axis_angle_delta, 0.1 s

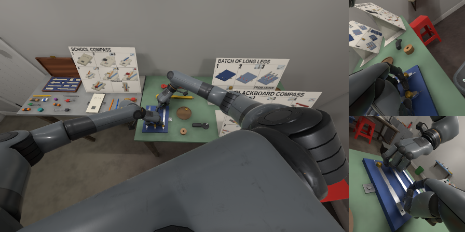R 542 -135 21, -2 14 -99, -14 98 14, 0, tips 35 77 94, 30 110 120, 6 40 65, -13 38 59. L 434 -36 24, 1 2 -100, 25 97 3, 8, tips 17 -29 108, 26 -64 109, 6 -44 75, -13 -40 67. Base. Head -24 61. Camera 109 -26 696, 44 -19 -88, -40 -92 0

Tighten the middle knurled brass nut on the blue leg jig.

right position: 0.0 -0.1 -0.2; rotation: -0.98 -0.20 -0.01 0.5; thumb: 0.0 0.0 0.0; index: 0.0 -0.3 0.1; middle: 0.0 -0.1 0.0; ring: 0.0 0.0 0.0
left position: -0.1 0.0 0.0; rotation: -0.06 0.00 1.00 18.5; gripper: 0.8; thumb: 0.0 0.1 -0.1; index: 0.0 0.1 0.0; middle: 0.0 0.0 0.0; ring: 0.0 0.0 0.0
base: 0.0 0.0 0.0
